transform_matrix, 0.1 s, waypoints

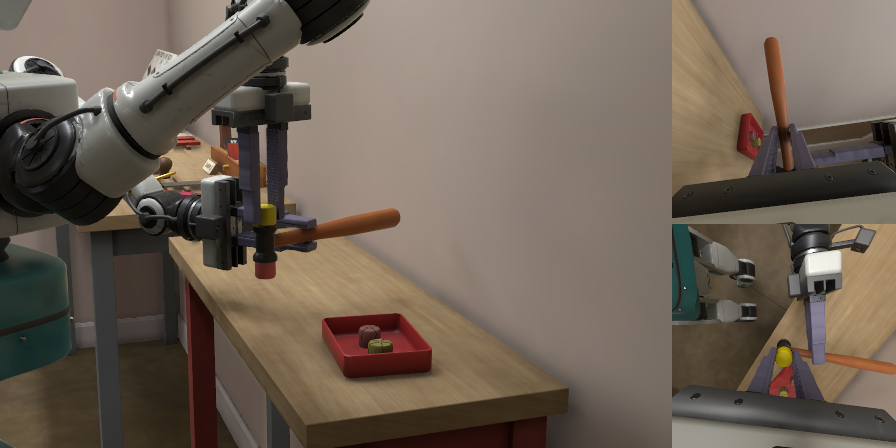R 372 -206 167, 0 0 -100, 99 -13 0, 29. L 440 -217 125, 12 -99 0, 0 0 100, 21. Base. Camera -563 -1091 442, 76 62 -22, 63 -77 0
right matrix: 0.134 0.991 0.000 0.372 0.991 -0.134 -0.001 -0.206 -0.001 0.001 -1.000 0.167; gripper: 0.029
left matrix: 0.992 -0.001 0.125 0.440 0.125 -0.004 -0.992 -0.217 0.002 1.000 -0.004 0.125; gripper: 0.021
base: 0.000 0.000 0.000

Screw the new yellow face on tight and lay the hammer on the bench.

right matrix: 0.131 0.991 0.001 0.372 0.991 -0.131 0.000 -0.206 0.000 0.001 -1.000 0.167; gripper: 0.039
left matrix: 0.992 0.000 0.123 0.439 0.123 0.003 -0.992 -0.217 -0.001 1.000 0.003 0.126; gripper: 0.000
